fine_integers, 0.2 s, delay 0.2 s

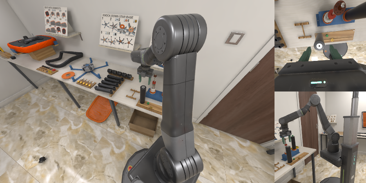R 327 454 251, 0 0 -100, 38 -93 0, 64. Base. Camera -115 62 744, 47 51 -72, 73 -68 0
32714,45384,25093,-30816,-6053,-49,6439,0,0,0

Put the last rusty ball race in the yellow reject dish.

39670,44913,30361,-30841,-6045,-8,4639,-1,3,0
